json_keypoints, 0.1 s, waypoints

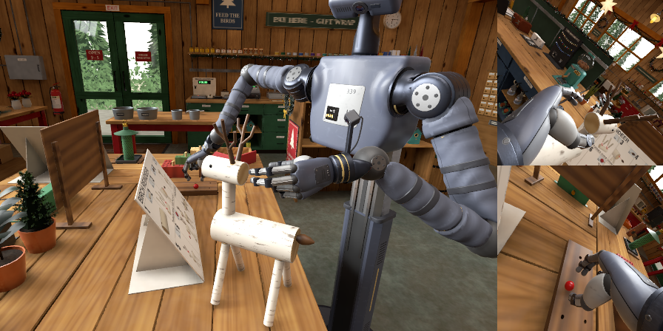R 333 -575 76, 0 0 -100, 75 -66 0, 44, tips 15 17 125, 23 76 125, 6 77 125, -10 40 66, -22 39 60. L 465 91 347, 43 -88 -21, -90 -43 -3, 72, tips 15 -4 124, 24 -90 125, 6 -90 125, -10 -40 66, -22 -40 60. Base. Camera 832 552 562, -54 -77 -33, -83 56 2
{"right": {"points": [333.1, -574.6, 196.1, 309.4, -553.7, 76.1, 357.4, -595.9, 76.2], "thumb": [15.1, 17.4, 124.5], "index": [23.3, 76.1, 125.0], "middle": [6.3, 76.6, 125.1], "ring": [-9.5, 40.1, 65.6], "little": [-21.6, 39.4, 60.0]}, "left": {"points": [413.0, 196.1, 371.8, 423.3, 70.8, 345.4, 505.9, 110.6, 347.9], "thumb": [14.6, -3.6, 124.2], "index": [24.0, -90.3, 125.2], "middle": [6.1, -90.3, 125.1], "ring": [-9.8, -40.1, 65.6], "little": [-21.5, -39.5, 59.8]}, "base": [0.0, 0.0, 0.000]}

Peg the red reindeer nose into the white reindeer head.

{"right": {"points": [333.6, -574.9, 193.6, 310.6, -554.4, 73.6, 357.3, -595.1, 73.7], "thumb": [15.2, 19.9, 124.5], "index": [23.3, 74.1, 125.0], "middle": [6.3, 74.1, 125.0], "ring": [-9.6, 40.2, 66.0], "little": [-21.2, 39.4, 59.8]}, "left": {"points": [413.3, 195.7, 371.6, 423.6, 70.3, 345.8, 506.1, 110.3, 347.4], "thumb": [14.7, -3.7, 124.2], "index": [24.0, -90.5, 125.1], "middle": [6.1, -90.1, 125.0], "ring": [-9.8, -40.1, 65.8], "little": [-20.7, -39.4, 59.0]}, "base": [-0.3, 0.0, 0.001]}
